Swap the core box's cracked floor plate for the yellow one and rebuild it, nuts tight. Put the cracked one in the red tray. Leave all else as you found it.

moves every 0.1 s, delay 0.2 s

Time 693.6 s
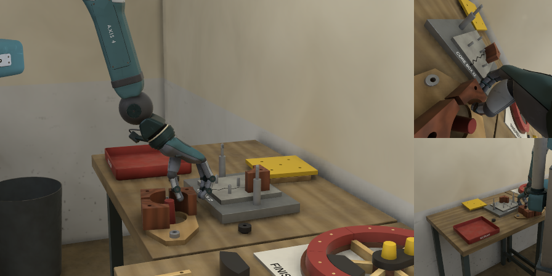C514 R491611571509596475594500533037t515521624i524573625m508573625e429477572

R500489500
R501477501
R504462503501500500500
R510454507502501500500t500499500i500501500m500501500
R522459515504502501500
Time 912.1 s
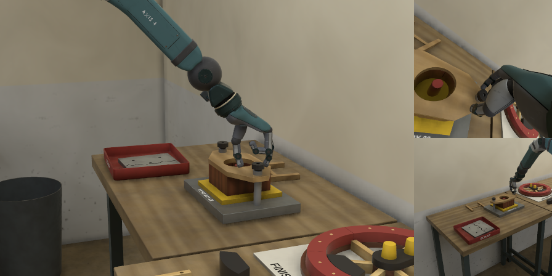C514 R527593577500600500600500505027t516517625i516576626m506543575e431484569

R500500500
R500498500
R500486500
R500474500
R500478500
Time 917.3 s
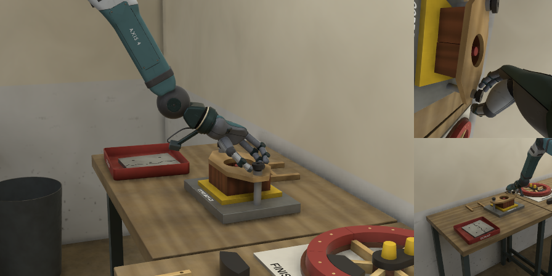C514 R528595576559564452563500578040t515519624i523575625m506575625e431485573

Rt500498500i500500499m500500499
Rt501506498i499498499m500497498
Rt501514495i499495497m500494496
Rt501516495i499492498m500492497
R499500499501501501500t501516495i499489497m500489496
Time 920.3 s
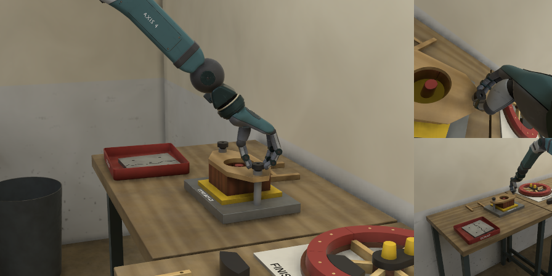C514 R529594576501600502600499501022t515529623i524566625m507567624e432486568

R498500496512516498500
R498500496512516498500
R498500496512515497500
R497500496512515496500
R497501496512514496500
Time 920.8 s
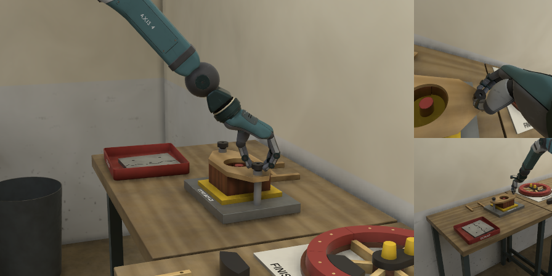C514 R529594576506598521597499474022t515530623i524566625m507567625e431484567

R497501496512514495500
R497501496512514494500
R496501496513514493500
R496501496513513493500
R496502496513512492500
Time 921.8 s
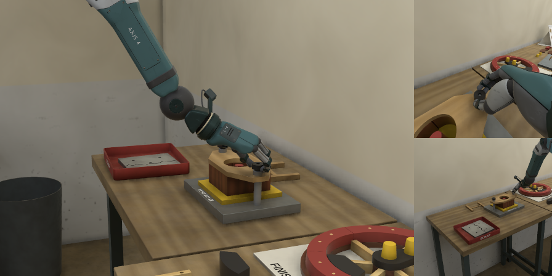C514 R528594575543576549576499435022t514529624i524567626m507567625e431485566

hold
R499501499501501500500
R499501499
Rt505512497i499493498m499493498
Rt502504499i500498499m500498499
Rt500499500i500501500m500501500
Rt500497500i500503500m500503500
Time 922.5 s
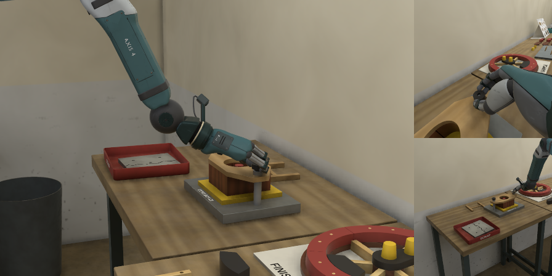C514 R528594575554564554571499429022t514529623i524566625m506567625e432488565

Rt500495500i499505500m500505500
Rt500493501i499506501m500506500
Rt501494501i499506501m500504500
Ri500502501
R500499500499500501500
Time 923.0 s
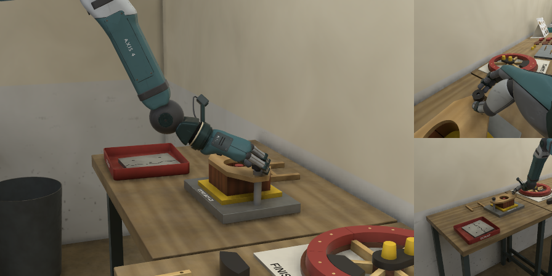C514 R528595575554565554571500429034t514523624i524572625m506573625e432488565

R501498500495497505500i500499500
R502498501490493509500
R503497501487490511500
R503497501486489511500
R503497501487489510500
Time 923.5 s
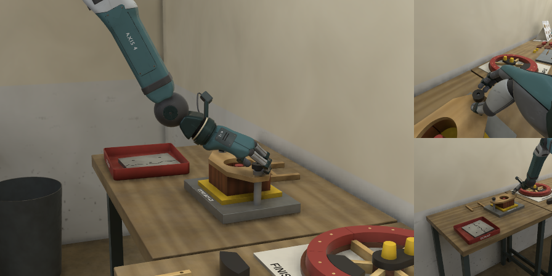C514 R528595575545574550575499434038t515520624i524573626m506574625e432486565

R502498502487488510500
R502498502487487509500
R502498502487487507500
R502499501488486506500
R502499501488486506500
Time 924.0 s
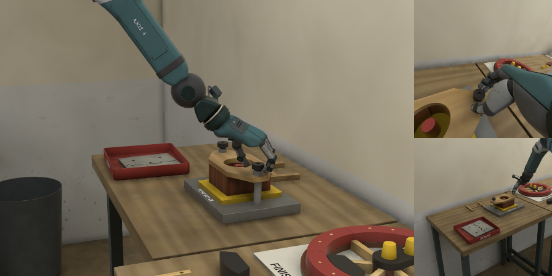C514 R528594575521590538587500451038t515520624i524573626m506574625e431483566

R502499502488485505500
R501499502488485504500
R501499502488484503500
R501500502488484502500
R501500503488484502500
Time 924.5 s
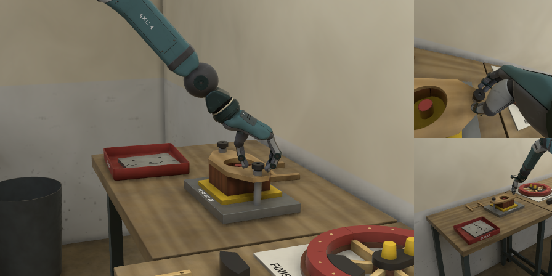C514 R528594575505598520597500476038t515520624i524573626m506574625e431484567

R500500503488484501500
R500500503488484500500
R500500502489484500500
R500499502489484499500
R499500502489484498500
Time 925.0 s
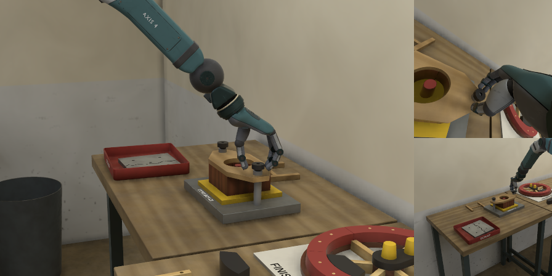C514 R529594576501600499600499505038t515520624i524573626m506574625e432485568

R499500502489484497500
R499500502488484497500
R499500502488484496500
R498501502488485496500
R498501502489485495500
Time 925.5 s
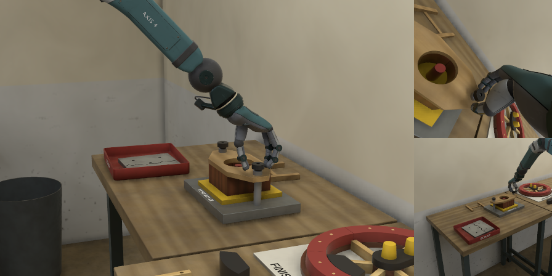C514 R528594576508598479594499533038t515520624i524573626m506574625e431485570

R498501502489486494500
R498501502488486493500
R498501502488486492500
R497501502488487491500
R497501501488488490500
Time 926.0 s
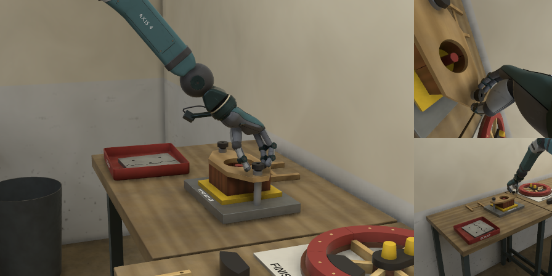C514 R528594576525590464582500557038t515520624i524573626m506574625e431483571

R497502500488488490500
R497502500488489489500
R497503501488490488500
R498503501489491488500
R499502500493495492500
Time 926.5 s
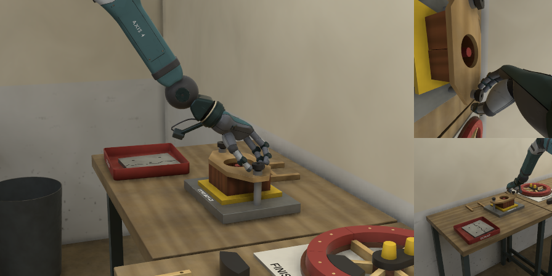C514 R528594576550574454568500573038t515520624i524573626m506574625e431483572

R499501500497498497500
hold
R500500500500500500500t500506500i500492500m500494500
Rt500512500i500487500m500488500
R500500500t500512500i500491500m500488500
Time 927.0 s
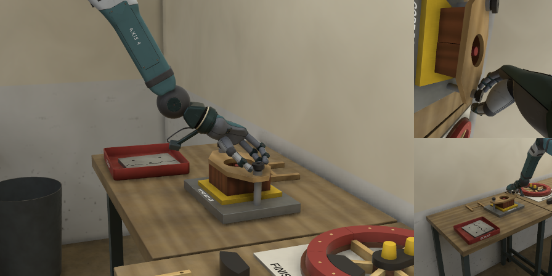C514 R528595576559564452563500578038t515520624i524573626m506574625e431485573

Rt500500499i500497498m500500499
Rt501505498i499496498m500499498
Rt501512495i498492497m500496496
R499500499501501501500t502516495i498490497m499492496
R500499500505504505500t501514496
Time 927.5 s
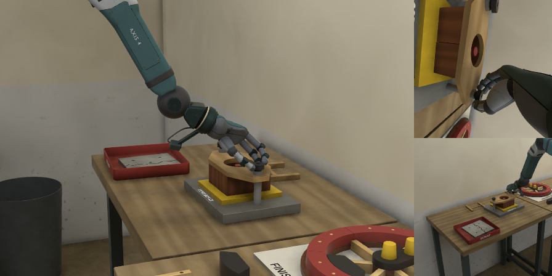C514 R528595576559564452563500578025t515528624i524568626m507569625e431485573

R501497499509507510500t501515496i498487497m500490497
R501497499511509512500
R502497499511510512500m500491498
R502497498512511511500
R502497498512512510500
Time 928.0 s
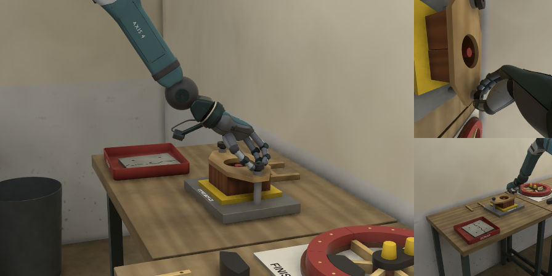C514 R528595577545577455570500571023t514529624i524566626m507568624e431483572

R502497497512513509500
R502498497512513509500t504517495i499490497
R502498496512514508500
R501498496512515507500
R501498496512515506500
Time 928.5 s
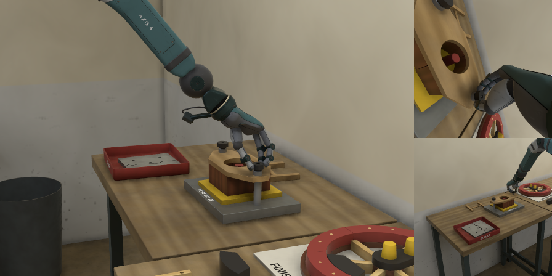C514 R528594577523591465584500555022t513529624i524565626m506567624e431483571

R501498496512515505500
R501498496512516505500
R501498496511515504500t507516495
R500498496507510502500
Rt509516495
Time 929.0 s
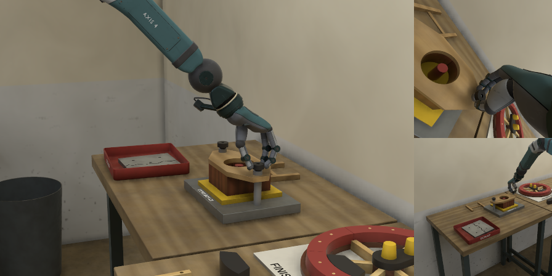C514 R529594577506598481595500531021t511529623i525564625m506568625e431485570

hold
R500499497
hold
R500499497501502500500
R500499496504507501500
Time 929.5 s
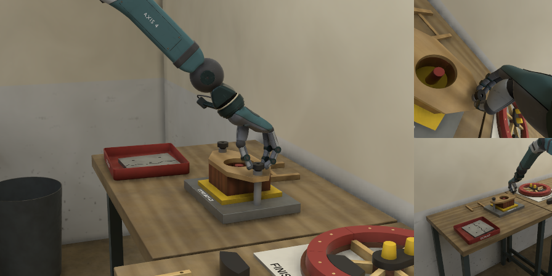C514 R529594576504599485597500525021t512530623i525564625m506568625e431485570

R500498496508512502500t509516495
R500499495511515502500
R500499495511516501500
R500499495511516500500
R499499495511516500500t510516495i497490497
